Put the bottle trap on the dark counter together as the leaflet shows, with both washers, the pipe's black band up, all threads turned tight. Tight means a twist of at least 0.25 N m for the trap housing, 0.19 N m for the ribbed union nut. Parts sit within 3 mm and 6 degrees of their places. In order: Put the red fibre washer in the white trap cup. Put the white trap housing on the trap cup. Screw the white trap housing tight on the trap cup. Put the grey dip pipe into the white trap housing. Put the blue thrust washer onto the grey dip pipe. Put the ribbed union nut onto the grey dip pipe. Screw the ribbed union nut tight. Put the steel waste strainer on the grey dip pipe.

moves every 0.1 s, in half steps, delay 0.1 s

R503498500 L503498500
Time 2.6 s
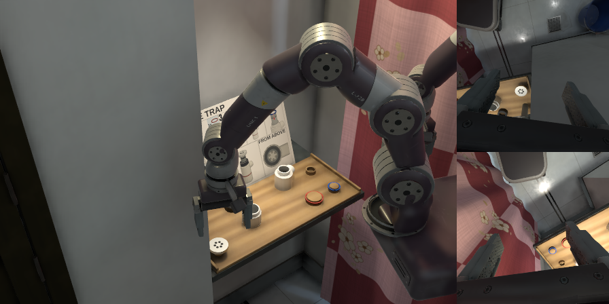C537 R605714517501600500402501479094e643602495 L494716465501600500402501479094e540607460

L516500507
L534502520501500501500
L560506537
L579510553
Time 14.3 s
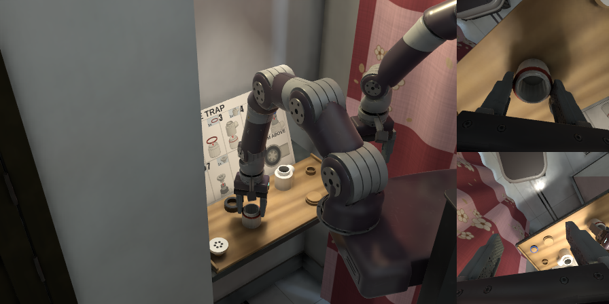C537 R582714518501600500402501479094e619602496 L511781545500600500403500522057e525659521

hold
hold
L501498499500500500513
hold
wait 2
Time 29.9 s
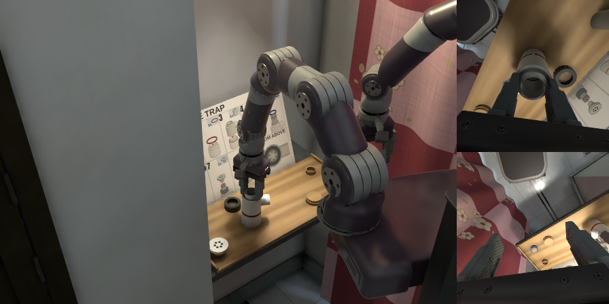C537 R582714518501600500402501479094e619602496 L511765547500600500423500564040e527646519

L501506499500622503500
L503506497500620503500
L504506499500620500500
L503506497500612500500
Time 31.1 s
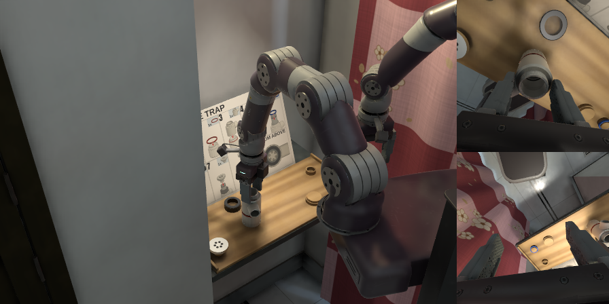C537 R582714518501600500402501479094e619602496 L511765547500600500552500586054e527646519

L501496499501386499500
L501496499501382499500
L503498497500380500500
L501498499500380500500
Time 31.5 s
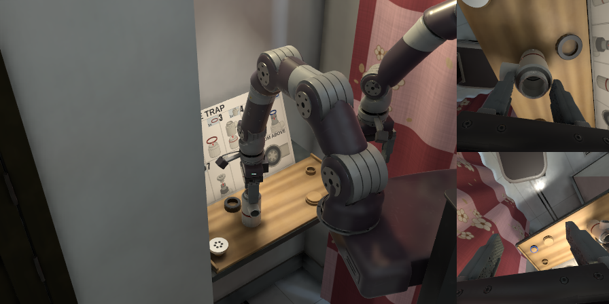C537 R582714519501600500402501479094e619602496 L511765547500600500477500597054e527645518

L503498500500380500500
L501498499500380500500
L501498499501380499500
L503498497501380499500
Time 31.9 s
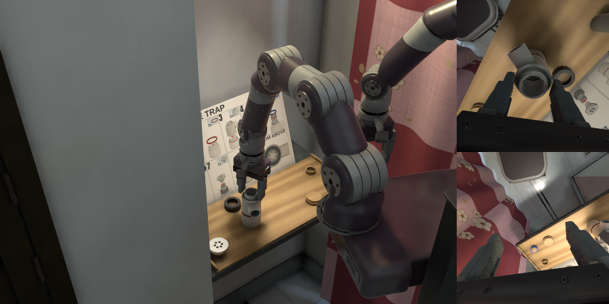C537 R582714518501600500402501479094e619602496 L511765547499600500409500542054e527645518

L503498497500382500500
L503498500500382500500
L503498500501380499500
L501498499501380499500
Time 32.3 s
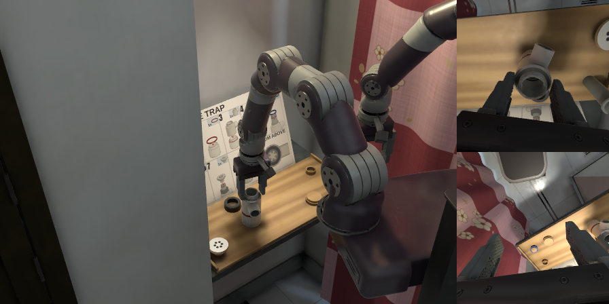C537 R582714518501600500402501479094e619602496 L511765547499600500410499456054e527645518

L501498499501380499500
L501498499500380500500
L503498497500382500500
L504498499501382499500
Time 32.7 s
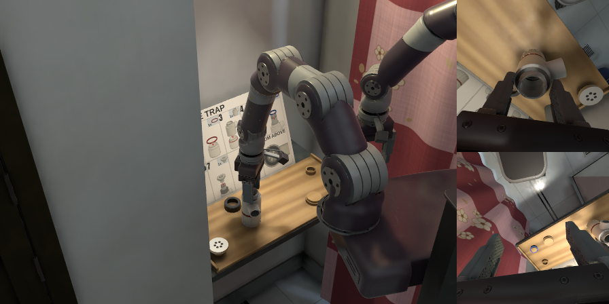C537 R582714518501600500402501479094e619602496 L511765547500600500478500402054e527646518

L503498500501380499500
L501498499500380500500
L501498499500380500500
L501498499500382500500
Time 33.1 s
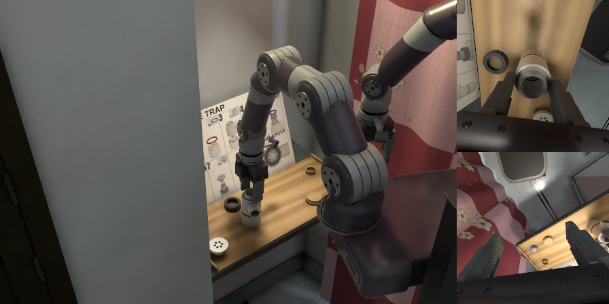C537 R582714518501600500402501479094e619602496 L511765547500600500562500422054e527646518

L501498499500382500500
L503500497500388500500
L504500499501430501500
L503500500501476501500
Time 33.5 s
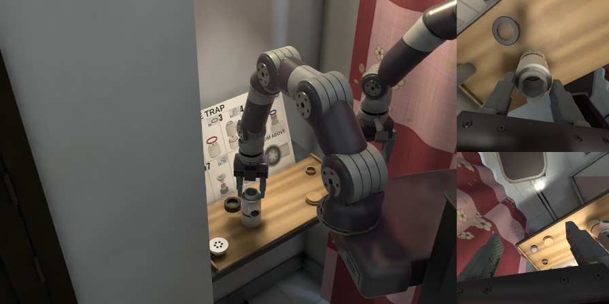C537 R582714518501600500402501479094e619602496 L511765547500600500600500497054e527646518

L501498499500496500500
hold
hold
L501498501
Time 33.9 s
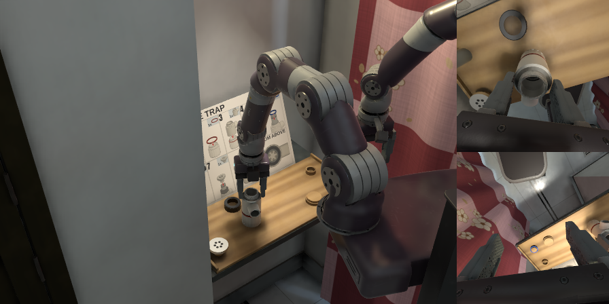C537 R582714518501600500402501479094e619602496 L511765547500600500600500509054e527646518

L500496503501500501474
hold
hold
hold
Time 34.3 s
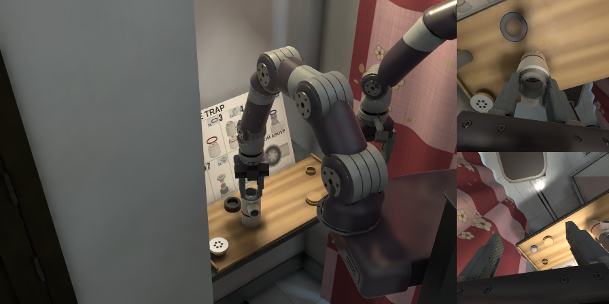C537 R582714518501600500402501479094e619602496 L511765548500600500600500509040e527646518

L501498499500510500500
L501502499500550500500
L503504500500594500500
L503506500500616500500
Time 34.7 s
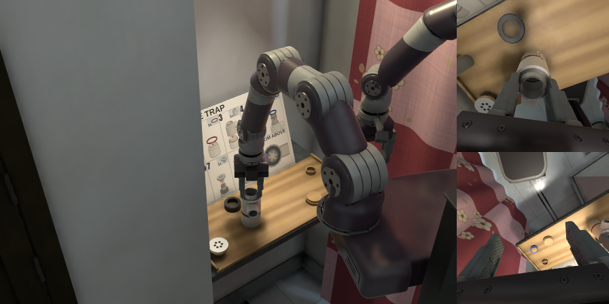C537 R582714518501600500402501479094e619602496 L511765548500600500600500493040e527646518

L501506499499620501500
L501508499500620500500
L501508499500620500500
L501508499500620503500
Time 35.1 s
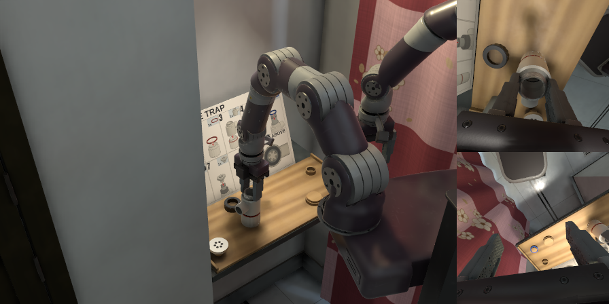C537 R582714518501600500402501479094e619602496 L511765548500600500559500419040e527646519

L501508499500620503500
L501506501500620500500
L501506501500622500500
L501508501501622501500
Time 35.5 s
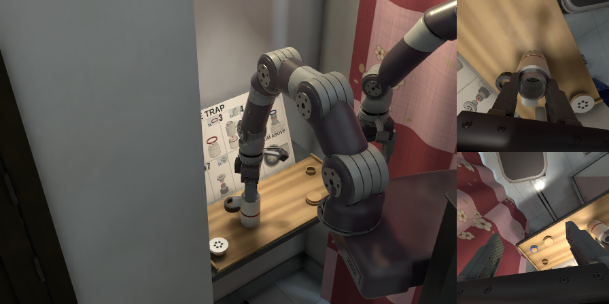C537 R582714518501600500402501479094e619602496 L511765547500600500474500403040e527647519

L503508500501620501500
L503508500500620500500
L503508500500622500500
L503508500500622500500
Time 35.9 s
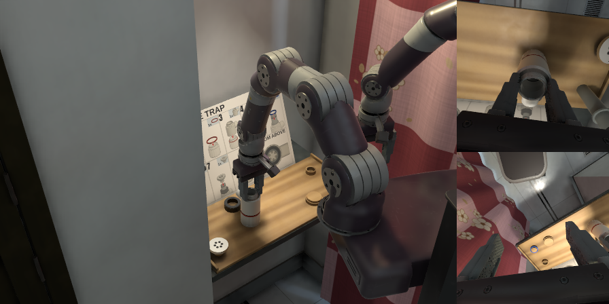C537 R582714518501600500402501479094e619602496 L511765548500600500409500459040e527647519

L503508500500620500500
L504508499499620501500
L504508499500620503500
L504508499501620501500
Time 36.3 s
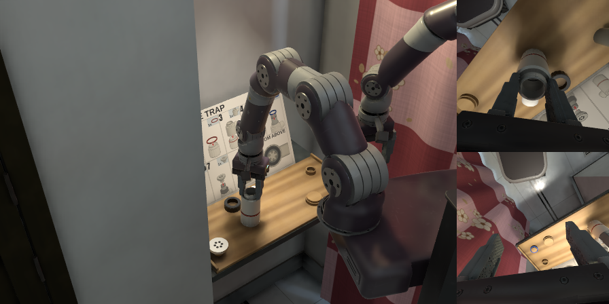C537 R582714518501600500402501479094e619602496 L511765548500600500411500546040e527647519

L503508497500622500500
L503508497499620501500
L504508496499620501500
L504508496500620500500
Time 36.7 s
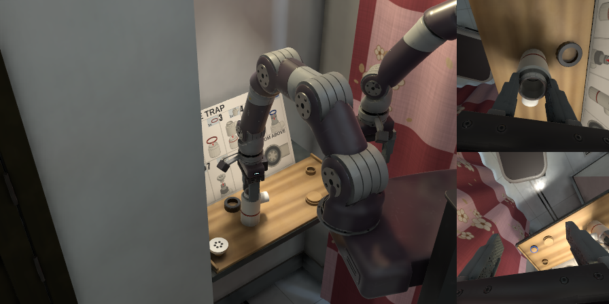C537 R582714518501600500402501479094e619602496 L511766548500600500480500598040e527647519

L504506496500614500500
L504504496500572500500
L504500496500526500514
hold
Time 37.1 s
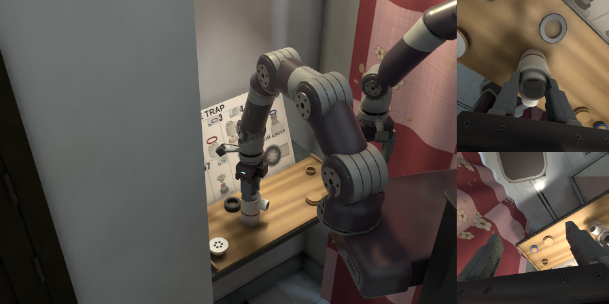C537 R582714518501600500402501479094e619602496 L511766548500600500552500585040e527647519

hold
L503496497
L503496497500492500500
L501496499500454500500
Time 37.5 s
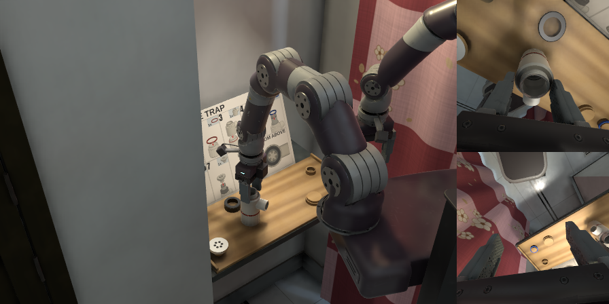C537 R582714518501600500402501479094e619602496 L511766548500600500553500585054e527647519

L503494500500412500500
L503496500500390500500
L503498497500386500500
L503498497500386500500
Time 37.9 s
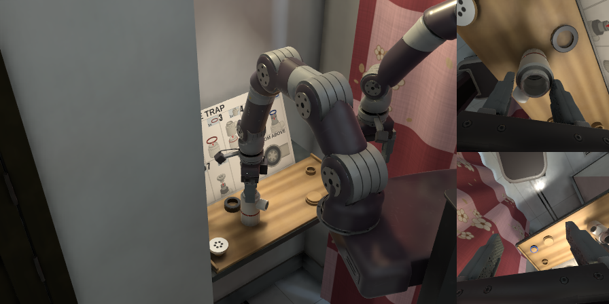C537 R582714518501600500402501479094e619602496 L511765548500600500501500600054e527646519

L501496499500386500500
L501498499500386500500
L501498499500386500500
L504498499500386500500
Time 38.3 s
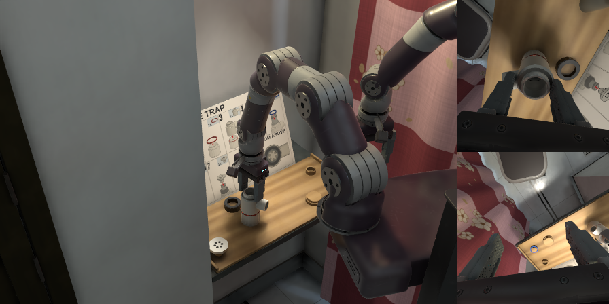C537 R582714518501600500402501479094e619602496 L511765548500600500425500567054e527646519

L503498500500386500500
L501498499500386500500
L501498499501386499500
L503498497503388500500
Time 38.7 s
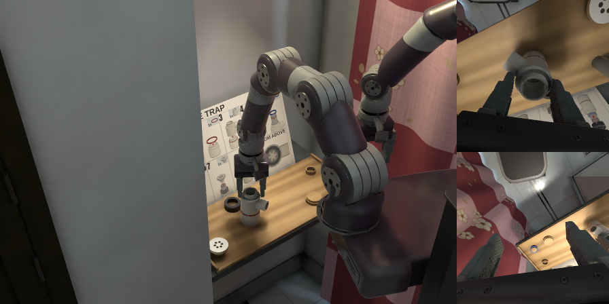C537 R582714518501600500402501479094e619602496 L511765548500600500401500488054e527646519

L503498497500386500500
L503498500500386500500
L503498500500386500500
L501498499501386499500
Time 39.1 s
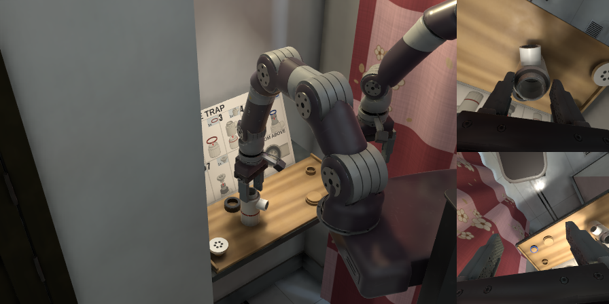C537 R582714518501600500402501479094e619602496 L511765548500600500444500417054e527646519

L501498499501386499500
L501498499500388500500
L503498497500386500500
L503498497500386500500
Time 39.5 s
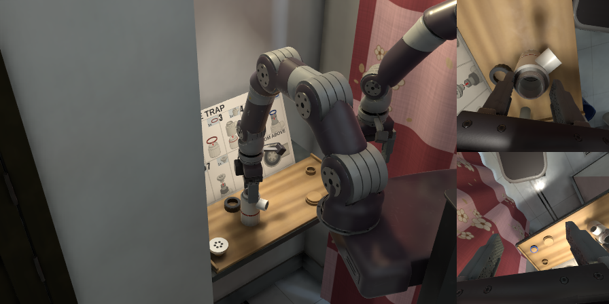C537 R582714518501600500402501479094e619602496 L511765548500600500525500403054e527646519

L501500499500394500500
L503500500501434501500
L503500500501476501500
hold
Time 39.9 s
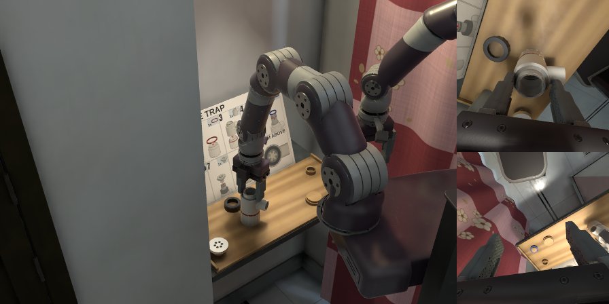C537 R582714518501600500402501479094e619602496 L511766548500600500582500443054e527647519

hold
L501498499500502500474
hold
L503498497
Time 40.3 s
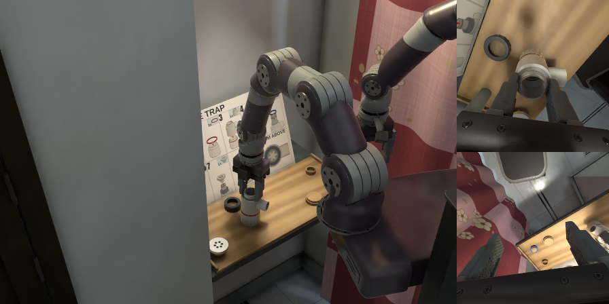C537 R582714518501600500402501479094e619602496 L511766548500600500583500444040e527647519

L503500497
L503506497
L503512497
L503516497
L504518496
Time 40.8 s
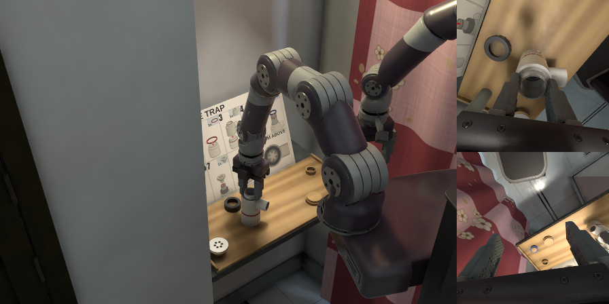C537 R582714518501600500402501479094e619602496 L511766548500600500583500444040e527647519

L504520496
hold
L504522496500506500500
L504522496500546500500
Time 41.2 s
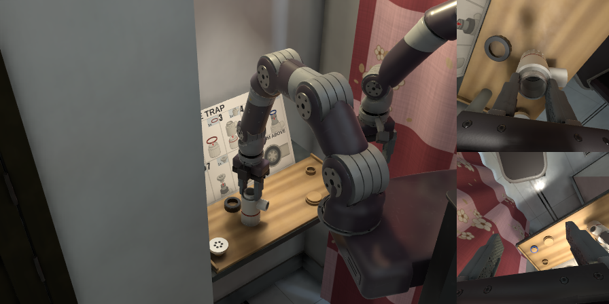C537 R582714518501600500402501479094e619602496 L511766548500600500583500444040e526648519

L503524497500588500500
L501524499499608501500
L503522500500612500500
L503522500500614500500
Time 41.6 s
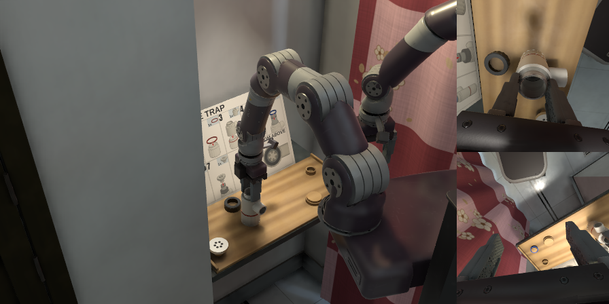C537 R582714518501600500402501479094e619602496 L511766548500600500543500410040e526648519

L503524500500614500500
L504522501500612500500
L504522501500612500500
L506522500501614499500
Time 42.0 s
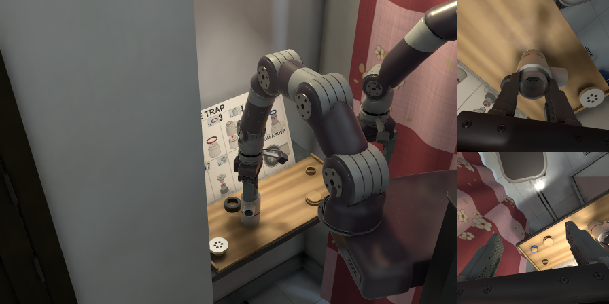C537 R582714518501600500402501479094e619602496 L511766549499600499462499408040e527648519

L506524500501614499500
L507522501500612500500
L507522501500610500500
L506522500501596499500
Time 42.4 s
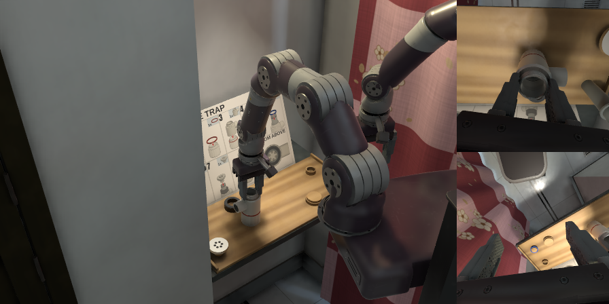C537 R582714518501600500402501479094e619602496 L511766549499600499406499466040e527648520

L506524500501580499500
L507524499501572499500
L507524499501572499500
L507522499500572500500
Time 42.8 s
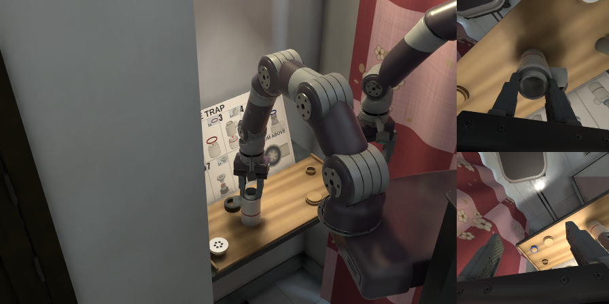C537 R582714518501600500402501479094e619602496 L511766549499600500404499529040e527648520

L507524499500572500500
L507524499501570499500
L508524497501570499500
L508522497501572499500
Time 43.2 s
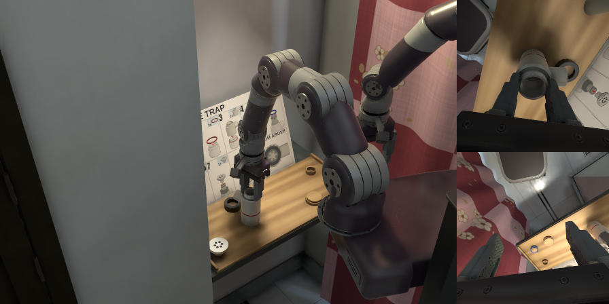C537 R582714518501600500402501479094e619602496 L511766549499600500431500573040e527648520

L508524497500572500500
L507524496500570500500
L506524491500572500500
L501524490500574500500
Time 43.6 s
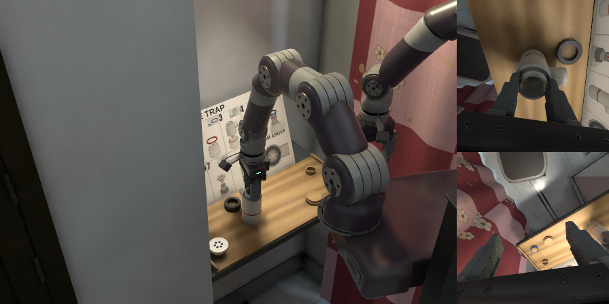C537 R582714518501600500402501479094e619602496 L512766549500600500476500597040e527648520

L499524493501570501500
L496524496501554501500
L496502501500500500500
hold
